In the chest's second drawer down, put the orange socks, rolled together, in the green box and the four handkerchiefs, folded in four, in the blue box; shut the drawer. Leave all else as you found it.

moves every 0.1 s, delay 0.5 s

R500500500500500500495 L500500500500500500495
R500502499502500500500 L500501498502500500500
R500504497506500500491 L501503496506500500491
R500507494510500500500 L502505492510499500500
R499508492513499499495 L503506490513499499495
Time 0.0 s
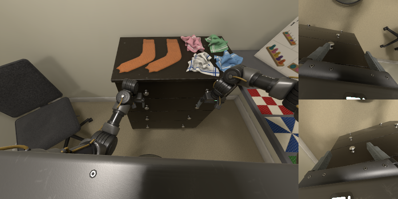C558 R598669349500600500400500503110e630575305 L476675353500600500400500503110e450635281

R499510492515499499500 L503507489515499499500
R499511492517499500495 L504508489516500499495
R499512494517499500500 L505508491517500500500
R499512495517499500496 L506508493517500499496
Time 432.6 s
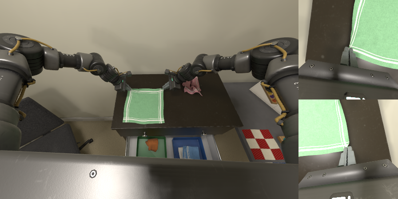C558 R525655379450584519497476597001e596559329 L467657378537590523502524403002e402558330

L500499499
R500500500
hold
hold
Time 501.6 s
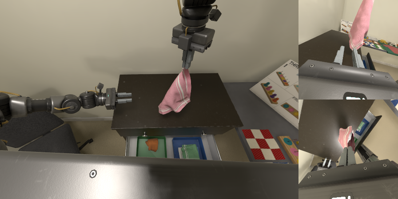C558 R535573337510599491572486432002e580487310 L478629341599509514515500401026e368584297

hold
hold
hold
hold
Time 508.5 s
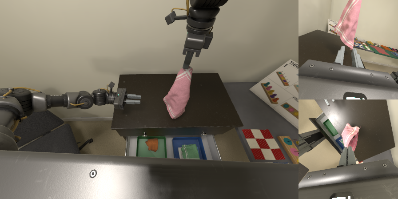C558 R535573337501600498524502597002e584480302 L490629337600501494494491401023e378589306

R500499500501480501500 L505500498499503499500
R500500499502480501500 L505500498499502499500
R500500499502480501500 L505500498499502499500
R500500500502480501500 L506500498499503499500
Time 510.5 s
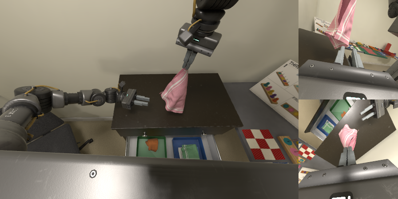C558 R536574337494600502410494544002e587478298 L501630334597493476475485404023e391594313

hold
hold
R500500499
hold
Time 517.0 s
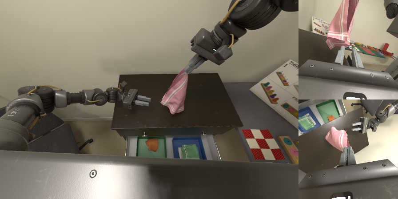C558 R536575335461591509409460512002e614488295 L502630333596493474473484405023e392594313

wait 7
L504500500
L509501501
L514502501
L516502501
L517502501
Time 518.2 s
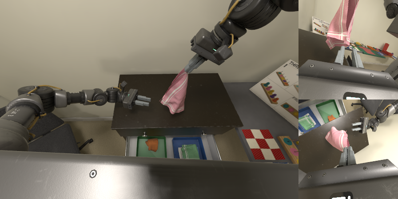C558 R536575335461591509409460512002e614488295 L502630334596493474473485405023e392594313

L516501501
L513501501
L511500500
L510499499
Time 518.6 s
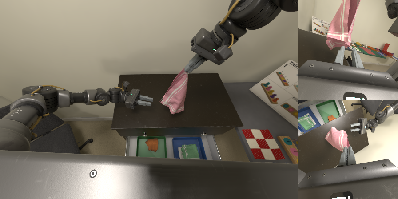C558 R536575335461592509409460512002e614488295 L507631334596492474473484405023e396596314

L510499498
L509499498
L508499498
L508499498
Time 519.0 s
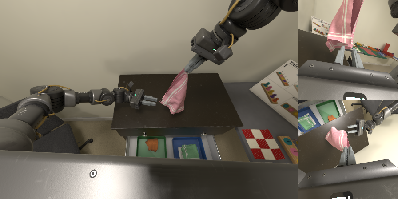C558 R536575335461591509409460512002e614488295 L513631334596492474473484405023e400597316

L508499497
L507499497
L506499497
L506499497
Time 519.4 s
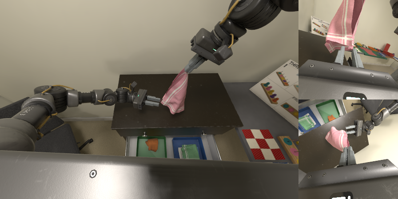C558 R536575335461591509409460512002e614488295 L516631334596492474473485405023e402598317

L506499497
L505500498
L503500499
hold
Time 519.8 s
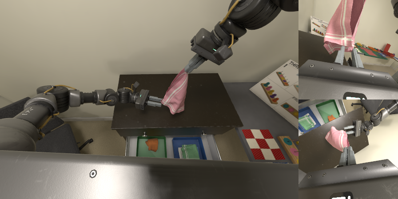C558 R536575335461591509409460512002e614488295 L519630333596492474473485405023e404598317

hold
hold
hold
hold
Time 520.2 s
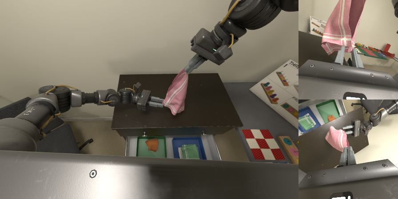C558 R536575335461591509409460512002e614488295 L521630332596493474473484405023e405599317

hold
hold
L500500500500500500477
hold
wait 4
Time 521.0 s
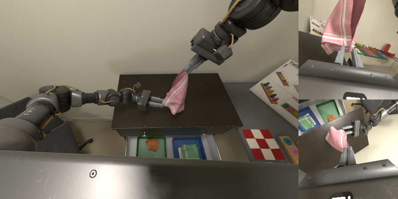C558 R536575335461591509409460512002e614488295 L521630332596493474473485405023e405599317

hold
hold
hold
hold
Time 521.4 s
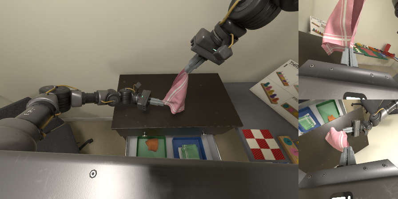C558 R536575335461591509409460512002e614488295 L521630332596493474473484405002e405599317

hold
hold
hold
hold
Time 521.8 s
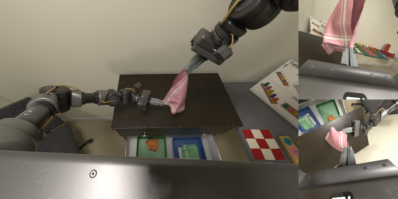C558 R536575335461591509409460512002e614488295 L521630332596493474473484405002e405599317

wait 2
R499502499498503501500 L496499496500500502500
R499504497496506501500 L492499491501500503500
R498507496494509501500 L488498488501499505500
R496509495493511500500 L486498485501500506500
R496510495492512500500 L483498485501500507500
R496510494491513501500e502512510 L482497487501500507500
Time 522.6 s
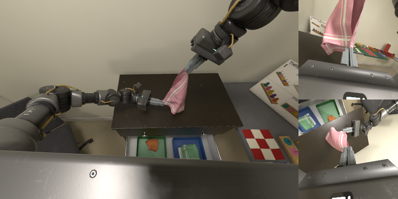C558 R536575335460591509410460513002e614488295 L521630331596493474473484405002e405598317

R497510495491513501500e504514510 L483497490501500508500
R497510495491513501500 L484496493501500509500
R497510496491513501500 L483495495501500510500
R497510495491514501500 L481493497502499511500
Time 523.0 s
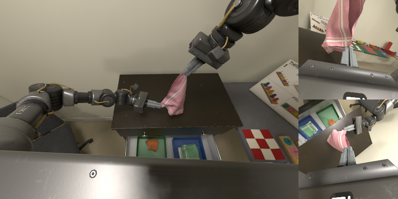C558 R535578333461592506413461530002e613490297 L515629326597501475475484405002e397594317

R496510494491515501500 L480491497502499513500e482466503
R495510494490515501500 L479489498502499515500
R496510495490515501500 L479487498502500516500
R496511495489515501500 L478486498502500517500
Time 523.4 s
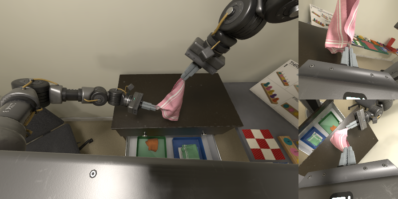C558 R534582331461592501420465549002e613494301 L508628323596513475478482404002e389586316

R496511495489516501500 L477485498503499518500
R496512495489516501500 L476484499503499519500
R496511495490516501500e500508506 L476483499503499520500
R496511494490516501500 L476482499502499520500
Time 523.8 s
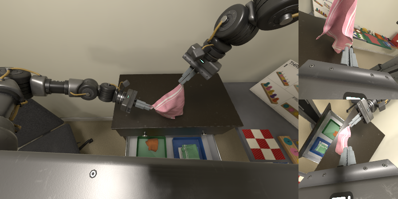C558 R532587329459591496435474571002e614498304 L499623322591535477483481403002e382572317

R496510495490516501500 L477482499502499520500
R496511495490516501500 L477482499502500519500
R496510496490515501500 L477482500503500519500
R496510496490514501500 L477483500503499518500
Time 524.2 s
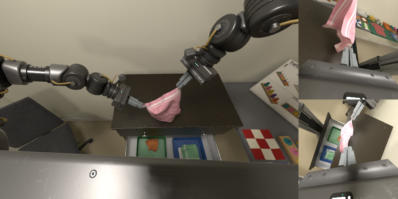C558 R531591327457590492450484585002e614502307 L491617321581555480489481402002e378555317

R496509496491513501500 L478483500502499518500e511458500
R496508496492512501500 L480484500502499517500e513460500
R497507496493511500500 L482485499502499515500e513465499
R498507496493510500500 L484487499502499513500
